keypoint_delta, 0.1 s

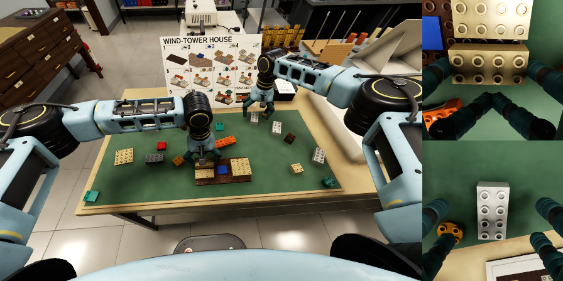R 194 478 494, 1 100 0, -98 1 17, 74, tips 18 -45 131, 19 45 131, -19 45 131, -19 -45 131. L -30 480 275, 1 100 0, -100 1 -9, 56, tips 18 33 130, 19 -40 131, -19 -4 130, -19 5 130. Base. Head -4 54. Camera 531, 0 81 59, 100 0 0

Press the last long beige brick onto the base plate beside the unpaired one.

R500500500495500501504500499t500501500i500500500m500500500r500500501 L502507499515501502486501497t500466487i500554476m500541463r500461463 B500500500
